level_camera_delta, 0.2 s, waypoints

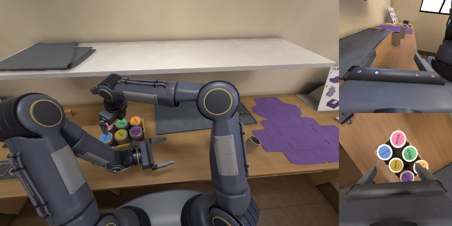R -250 438 357, -31 94 13, 38 0 92, 110. L -10 531 267, 95 14 28, 29 -1 -96, 110. Base. Head -8 46. Camera 635, 0 73 69, 100 0 0

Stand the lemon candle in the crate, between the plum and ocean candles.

done
